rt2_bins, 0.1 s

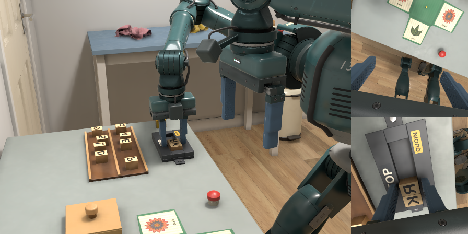R 413 -213 33, -1 0 -100, -99 17 1, 41. L 448 175 239, 0 0 -100, 0 -100 0, 110. Base. Camera 783 671 502, -36 -85 -39, -92 40 -2

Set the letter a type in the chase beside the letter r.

0 128 128 132 128 128 128 160 128 128 128 128 128 128 0 128 128 128
